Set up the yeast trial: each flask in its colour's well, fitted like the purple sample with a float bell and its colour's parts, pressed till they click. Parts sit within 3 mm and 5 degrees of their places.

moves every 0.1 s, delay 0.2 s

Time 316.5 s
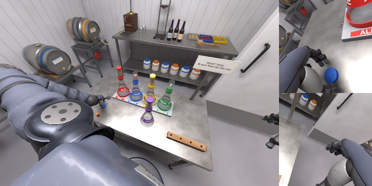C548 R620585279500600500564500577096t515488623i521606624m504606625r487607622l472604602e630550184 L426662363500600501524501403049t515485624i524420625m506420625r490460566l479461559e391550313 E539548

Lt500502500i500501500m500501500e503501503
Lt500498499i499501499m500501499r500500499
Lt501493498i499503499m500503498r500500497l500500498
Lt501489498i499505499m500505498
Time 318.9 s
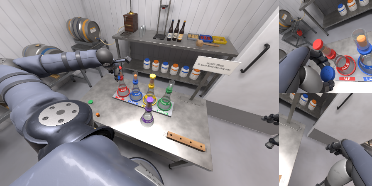C548 R620585279500600500564500577096t515488623i521606624m504606625r487607622l472604602e630550184 L469596373500600499507499400033t515478624i524430625m506429625r490458556l478459551e394547317 E539548

L546484523501504500500
L543493523501504500500
L531502518
L518508512
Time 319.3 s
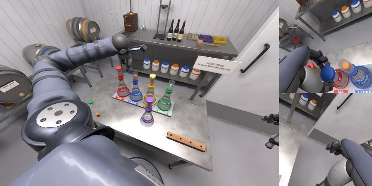C548 R620585279500600500564500577096t515488623i521606624m504606625r487607622l472604602e630550184 L488588382500600499501499400033t515478624i524430625m506429625r490458556l478459551e410554334 E539548

L508507505
L502503501
hold
hold
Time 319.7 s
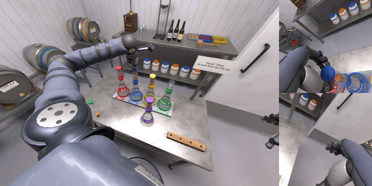C548 R620585279500600500564500577096t515488623i521606624m504606625r487607622l472604602e630550184 L496590387500600500500500400033t515478624i524430625m506429625r490458556l478459551e419557341 E539548

L499505499t502488498i499507499m500506498r500499500
L499511498t502487497m500507498
L499512499t502486497i498508498m500508498
L500509500t502482496i498510498m500509498
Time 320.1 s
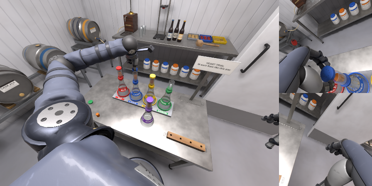C548 R620585279500600500564500577096t515488623i521606624m504606625r487607622l472604602e630550184 L495591387500600500500500400033t516477624i524430625m506429625r490458556l478459551e419557341 E539548

L500507500t503471491i498515496m500514495
L500506499t503464486i498519494m500517493
L500507499t503464486m500518493
L500508500t503463486i497520494m499519493
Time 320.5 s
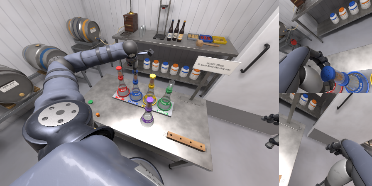C548 R620585279500600500564500577096t515488623i521606624m504606625r487607622l472604602e630550184 L495595386500600500500500400031t516477624i524431625m506430625r490457556l478459551e418558340 E539548

L499510499m499519493
L499514499
L498517500
L498519500
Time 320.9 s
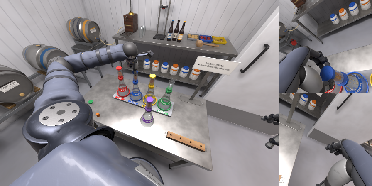C548 R620585280500600500564500577096t515488623i521606624m504606625r487607622l472604602e630550185 L496596387500600501500501400031t516476624i524431625m505430625r490457556l478459551e418558341 E539548

hold
hold
L498514500
L499511500
L499508500e501497501
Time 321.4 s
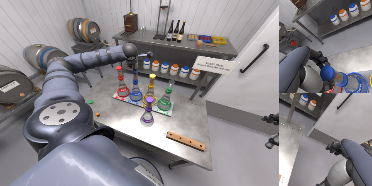C548 R620585280500600500564500577096t515488623i521606624m504606625r487607622l472604602e630550185 L496597387501600502500502400030t516476624i524431625m505430625r490457556l478459551e417558341 E539548

L499505500
L499503500
L499500500
L499497500
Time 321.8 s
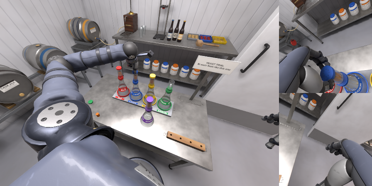C548 R620585280500600500564500577096t515488623i521606624m504606625r487607622l472604602e630550185 L496596387500600501500501400030t516476624i524431625m505430625r490457556l478459551e418557340 E539548

L499494500
L500491500
L500491500
L501494499
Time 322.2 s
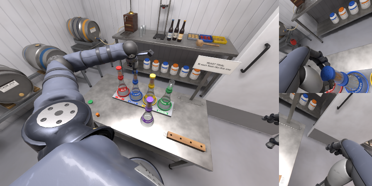C548 R620585279500600500564500577096t515488623i521606624m504606625r487607622l472604602e630550184 L495596386500600500500500400031t516476624i524431625m505430625r490457556l478459551e418557340 E539548

Lt503465486i498519494
L500499500
hold
hold
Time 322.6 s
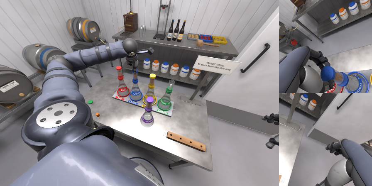C548 R620585279500600500564500577096t515488623i521606624m504606625r487607622l472604602e630550184 L496593386500600500500500400031t516476624i524431625m505430625r490457556l478459551e418556340 E539548

hold
L499500500
L499502501t503466487i497518494m500518493
L499504502
L499504502
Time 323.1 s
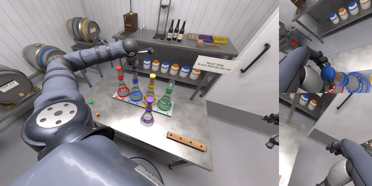C548 R620585279500600500564500577096t515488623i521606624m504606625r487607622l472604602e630550184 L495593386500600500500500400030t516476624i524431625m505430625r490457556l478459551e418556340 E539548

L499504501
L499503500
L499501499t503465486i498519494
L500501498t502473491i498514496m500514495
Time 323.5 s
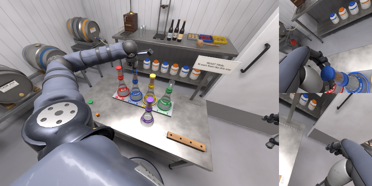C548 R620585279500600500564500577096t515488623i521606624m504606625r487607622l472604602e630550184 L495596387500600500500500400031t516476624i524431625m505430625r490457556l478459551e418557340 E539548

Lt500490498i499505499m500505499
L500501499t500501500i499499500m500499500
Lt500502500i500498500m500498500
Lt500502500i500497500m500497500
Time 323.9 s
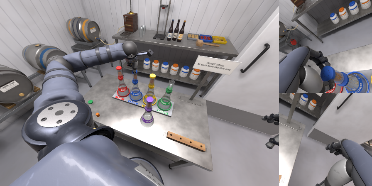C548 R620585279500600500564500577096t515488623i521606624m504606625r487607622l472604602e630550184 L495596387500600500500500400031t516477624i524431625m505430625r490457556l478459551e417557340 E539548

Lt500503500i500496500m500496500
Lt499507500i500493500m500493500r500501502l500501501
Lt499506500i500495500m501495500r500502506l501502505
Lt499503500r500501504l500501504
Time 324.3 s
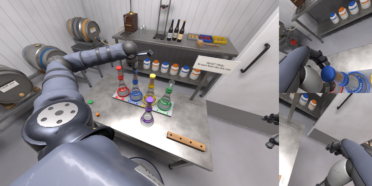C548 R620585279500600500564500577096t515488623i521606624m504606625r487607622l472604602e630550184 L495596387500600500500500400038t516481624i524427625m505427626r490457556l478459551e417557340 E539548

Lt500499500l500501503
Lr500500502l500500502
Lt500499500
Lr500500502l501500502
Lr500500502
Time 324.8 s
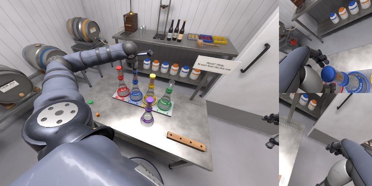C548 R620585279500600500564500577096t515488623i521606624m504606625r487607622l472604602e630550184 L495596387500600500500500400047t515484624i524422626m506422626r490459562l478461556e417557340 E539548

Lr500500502l500500502
Lr500500502l500500502
hold
L500499499r500501501
L500490499r500501501
L499481499500501499500
L495474497
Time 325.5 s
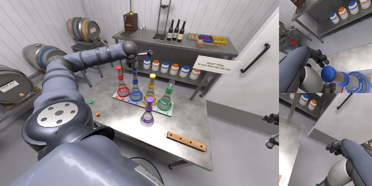C548 R620585279500600500564500577096t515488623i521606624m504606625r487607622l472604602e630550184 L495596387500600500500500400047t515484624i524422626m506422626r490459565l478461560e417557340 E539548

L488472493500502500500t500497500i500502500m500503500
L476482485500506500500t500491499i500505499m500505499r500500499l501500499
L465494479500510500500t500498500i500502500m500502500r500500501l501500500
L457509474500512500500r500500501
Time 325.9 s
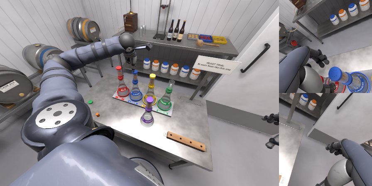C548 R620585279500600500564500577096t515488623i521606624m504606625r487607622l472604602e630550184 L493588386501600500499500400047t515484624i524422626m506422626r490460566l478461560e415555339 E539548

L455519473500512500500r500500501
L457528474499512500500e458482443
L460533475499512500500r500500499e466484443
L462535477500511500500
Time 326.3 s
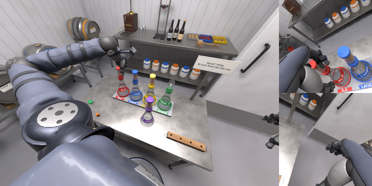C548 R620585279500600500564500577096t515488623i521606624m504606625r487607622l472604602e630550184 L476589376500600501483501402042t515481624i524425625m506425626r490460567l479461560e397549321 E539548

L462537478500511500500
L463538478500511500500
L464539478500510499500
L464539478500510499500e495488468
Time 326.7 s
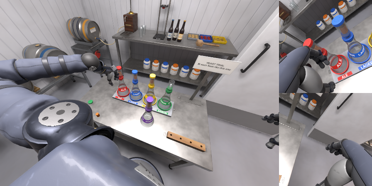C548 R620585279500600500564500577096t515488623i521606624m504606625r487607622l472604602e630550184 L459604366500600500466500406042t515482624i524425626m506425626r490460566l479461560e384541298 E539548

L464540479500510500500e497489476
L465540478500510500500e501486487
L466540478500511500500e504482499
L466540478500511500500
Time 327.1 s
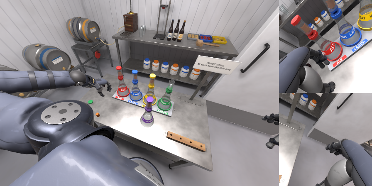C548 R620585280500600500564500577096t515488623i521606624m504606625r487607622l472604602e630550184 L444620356501600500452500412042t515482624i524425626m506425626r490460566l479461560e382536284 E539548

L467540479500510500500
L469539480500510500500
L473538482500510500500
L482532487500508500500
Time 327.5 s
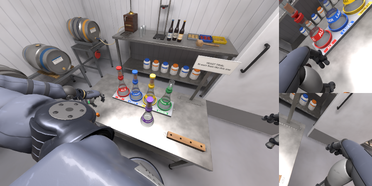C548 R620585280500600500564500577096t515488623i521606624m504606625r487607622l472604602e630550184 L429638347500600500439500420042t515482624i524425626m506425626r490460566l479461560e385528288 E539548

L491523493500505500500
L497512497
hold
hold
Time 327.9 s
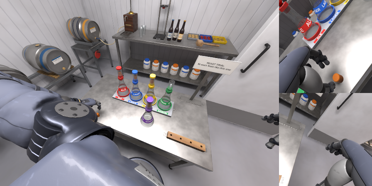C548 R620585279500600500564500577096t515488623i521606624m504606625r487607622l472604602e630550184 L420651341501600500431501428042t515482624i524425626m506425626r490460566l479461560e387531298 E539548

hold
hold
hold
L500507500
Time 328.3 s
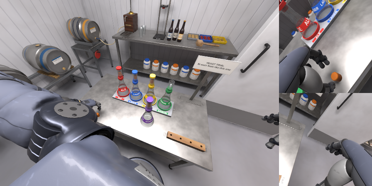C548 R620585279500600500564500577096t515488623i521606624m504606625r487607622l472604602e630550184 L420652341500600500430500428042t515482624i524425626m506425626r490460566l479461560e387532299 E539548

L500515500i500501500m500501500
L500519500t500495499i500503499m500503499l500500499
L500519500t500497500i500504500m500504500l500501500
L500516500t500489500i500511500m500511500l500500501
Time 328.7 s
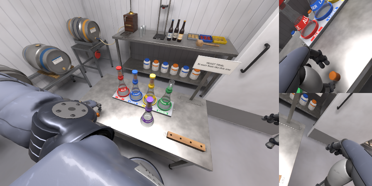C548 R620585280500600500564500577096t515488623i521606624m504606625r487607622l472604602e630550184 L420656341500600500430500428041t515482624i524425625m506425626r490460566l479461560e386535300 E539548

L500511500t500490500i500511500m500512500l500500501
Lt500490500i500508500m500507500
Lt500497500i500505500m500505500
Lt500501500i500501500m500501500
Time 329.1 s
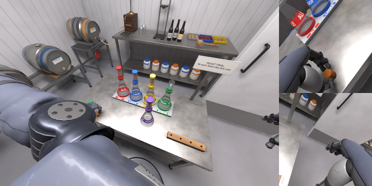C548 R620585279500600500564500577096t515488623i521606624m504606625r487607622l472604602e630550184 L420662341500600500430500428019t515471624i524436625m506437625r490460566l479461560e386541302 E539548

Lt500496498i499503498m500503498r500500499l500500498
Lt501490497i499504498m500504497r500500497l501500497
Lm500504498
L500499500t501490498i499504499m500504499r500500497l501499497
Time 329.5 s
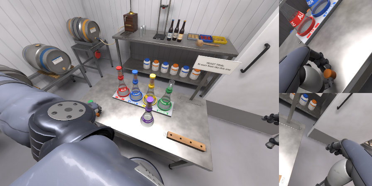C548 R620585279500600500564500577096t515488623i521606624m504606625r487607622l472604602e630550184 L420662341500600500430500428018t515471624i524438625m506438625r490460565l479461559e386541302 E539548

L502490500500500501500i499505499r500500497
L505480502m500505499l500500498
L515470507r500500497l500500498
L527465511499501500500
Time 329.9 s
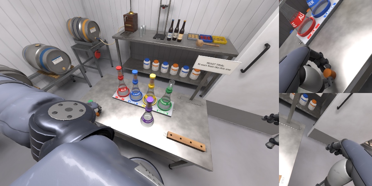C548 R620585279500600500564500577096t515488623i521606624m504606625r487607622l472604602e630550184 L421660341500600500430500428016t515469624i524437625m506438625r490460561l479460555e386540301 E539548

L537463514r500499497l500499498
L542465516500501500500
L544465517
L544466516500501499500r500499499l500499498
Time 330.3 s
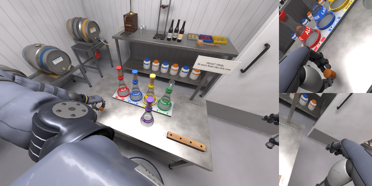C548 R620585279500600500564500577096t515488623i521606624m504606625r487607622l472604602e630550184 L433645346499600499430499429016t515470624i524438625m506439625r490460558l479460553e386532297 E539548

L544466515500502499500
L546467514
L546467513500501500500r499499499
L546467511500501500500
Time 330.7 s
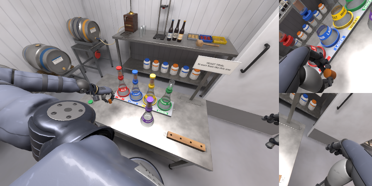C548 R620585280500600500564500577096t515488623i521606624m504606625r487607622l472604602e630550184 L452630353500600499428499430016t515470624i524438625m506439625r490459557l478459551e385534295 E539548

L546466509
L546465507500502499500
L546465506
L546466504501502500500
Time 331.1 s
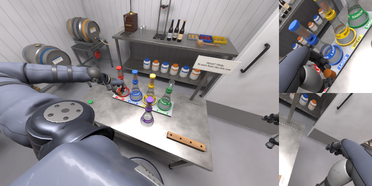C548 R620585279500600500564500577096t515488623i521606624m504606625r487607622l472604602e630550184 L472616357499600499427499431016t515470624i524438625m506439625r490458556l478458551e387540303 E539548

L547467503
L548467502500501500500
L549468501500501500500
L549470500500502500500
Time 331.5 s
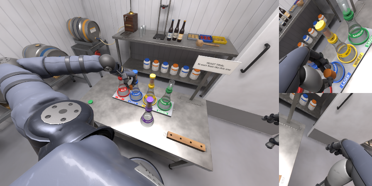C548 R620585279500600500564500577096t515488623i521606624m504606625r487607622l472604602e630550184 L489603358500600500426500433016t515470624i524438625m506439625r490458556l478458551e394547318 E539548

L551473500e546512542
L552476500500501500500e553507539
L554480502500501500500e557504535
L556485503
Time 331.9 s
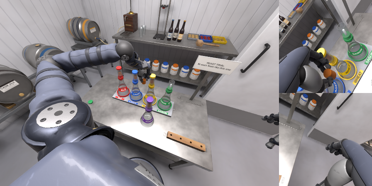C548 R620585279500600500564500577096t515488623i521606624m504606625r487607622l472604602e630550184 L513589358500600500424499435016t515470624i524438625m506439625r490458556l478458551e412554336 E539548

L557491504
L557496505
L554502506
L548507506
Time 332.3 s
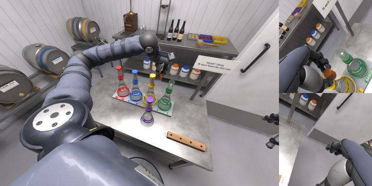C548 R620585279500600500564500577096t515488623i521606624m504606625r487607622l472604602e630550184 L537583360499600499424499435016t515470624i524438625m506439625r490458556l478458551e437556349 E539548

L535512505
L521514503
L508509502
hold
